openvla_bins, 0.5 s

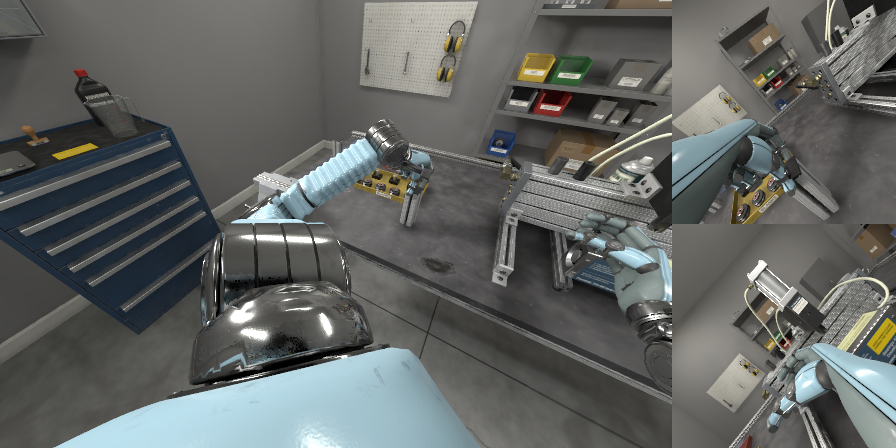R 490 11 454, -55 -57 61, 83 -38 40, 60, tips 16 51 128, 25 128 128, 6 127 128, -12 128 123, -27 131 106. L 228 -105 669, 4 74 68, -66 52 -53, 32, tips 15 -66 126, 25 -114 127, 6 -114 128, -10 -65 58, -22 -62 51. Camera 1380, 0 -73 -68

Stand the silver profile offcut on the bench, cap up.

128 128 128 128 128 128 142 128 128 128 128 128 128 128 128 128 128 128 128 128 128 128 129 135 133 128 128 128 40 128 128 128 128 128 128 128 128 127 128 128 128 128 128 128
